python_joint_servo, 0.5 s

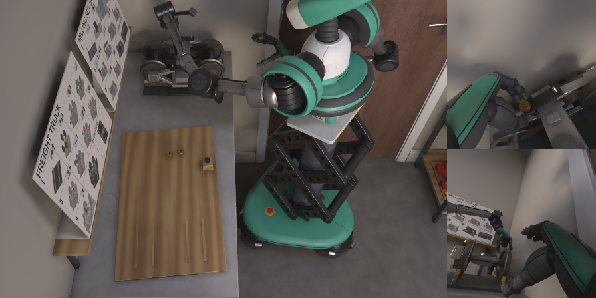R joints -29 34 -13 126 11 37 26, 363 -97 91, 70 69 -15, 29 -9 95, 96, tips 15 -12 123, 21 106 124, 4 106 125, -13 107 122, -28 104 102. L joints 77 18 -45 61 66 -76 -21, 661 76 144, 0 0 -100, -65 76 0, 24, tips 11 -28 124, 25 -66 125, 7 -68 125, -10 -43 56, -22 -41 51. Torso joints 253. Base. Camera -401 1117 1299, 37 -48 -79, -79 -61 -1
right.servo_j([-0.514, 0.602, -0.228, 2.192, 0.191, 0.644, 0.446])
right.gripper.move(0.096)
right.move_thumb(0.015, -0.012, 0.123)
right.move_index(0.021, 0.106, 0.124)
right.move_middle(0.004, 0.106, 0.125)
right.move_ring(-0.013, 0.107, 0.122)
right.move_little(-0.028, 0.104, 0.102)
left.servo_j([1.347, 0.321, -0.794, 1.066, 1.160, -1.330, -0.361])
left.gripper.move(0.024)
left.move_thumb(0.011, -0.028, 0.124)
left.move_index(0.025, -0.066, 0.125)
left.move_middle(0.007, -0.068, 0.125)
left.move_ring(-0.010, -0.043, 0.056)
left.move_little(-0.022, -0.041, 0.051)
torso.move(0.253)
base.move(0.000, 0.000, 0.000)

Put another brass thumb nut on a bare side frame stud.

left.servo_j([1.365, 0.319, -0.789, 1.067, 1.163, -1.351, -0.354])
left.gripper.move(0.036)
left.move_thumb(0.014, -0.021, 0.125)
left.move_index(0.024, -0.073, 0.125)
left.move_middle(0.007, -0.072, 0.125)
left.move_ring(-0.010, -0.041, 0.062)
left.move_little(-0.021, -0.039, 0.058)
